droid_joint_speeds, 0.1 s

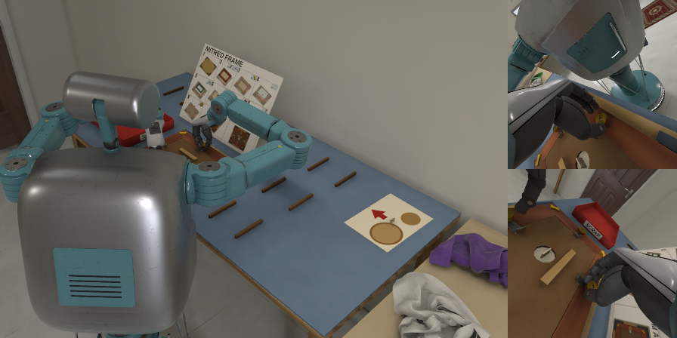R joints 99 51 -74 109 80 -64 12, 577 -162 47, -1 0 -100, 71 71 -1, 12, tips 9 33 123, 23 54 122, 6 66 125. L joints 108 7 -83 79 126 -94 -84, 443 -26 63, -1 0 -100, 94 34 -1, 29, tips 15 -25 124, 23 -69 125, 7 -69 125. Torso joints 126. Base. Camera -851 -381 973, 81 3 -58, 3 -100 0

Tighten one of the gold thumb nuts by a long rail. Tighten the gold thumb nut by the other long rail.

[-0.14, -0.14, 0.12, 0.40, -0.98, -0.71, 1.76, 1.00, 0.000, 0.000, 0.000, 0.000, 0.000, 0.000, 0.000, 0.000, 0.000, 0.01, -0.02, 0.00, 0.02, 0.00, 0.01, 0.04, 0.70, 0.000, 0.000, 0.000, 0.000, 0.000, 0.000, 0.000, 0.000, 0.000, 0.000, 0.001, 0.003, 0.01]
